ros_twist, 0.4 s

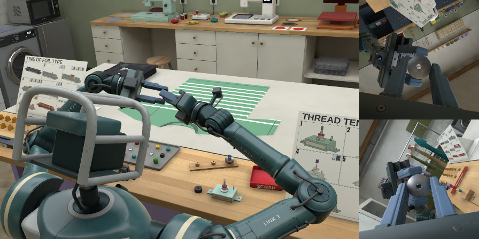R 452 39 345, 33 94 10, 64 -14 -76, 32. L 453 56 350, 29 -94 -19, 77 11 63, 32. Base. Camera -444 -488 764, 79 43 -43, 46 -89 -6

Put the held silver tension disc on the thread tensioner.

right_twist: {linear: {x: 0.001, y: -0.030, z: 0.005}, angular: {x: 0.00, y: 0.00, z: 0.00}}
right_gripper: {position: 0.029}
left_twist: {linear: {x: -0.001, y: 0.030, z: -0.005}, angular: {x: 0.00, y: 0.00, z: 0.00}}
left_gripper: {position: 0.050}
cmd_vel: {linear: {x: 0.000, y: 0.000}, angular: {z: 0.000}}
